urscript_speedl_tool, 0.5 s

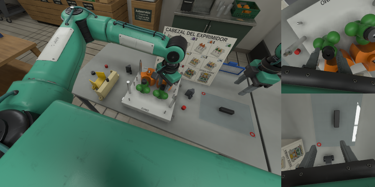R 482 383 281, 0 100 -1, -24 -1 -97, 59. L 119 412 311, -1 100 0, -53 -1 85, 42. Base. Camera 1382, 0 84 54, 100 0 0

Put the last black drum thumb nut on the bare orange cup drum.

speedl(in_tool([0.001, 0.000, 0.000, 0.00, 0.00, 0.00]), a=5) # right
rq_move(118) # right
speedl(in_tool([0.046, 0.073, -0.071, 0.00, 0.00, -0.40]), a=5) # left
rq_move(158) # left
set_base([0.000, 0.000, 0.000])
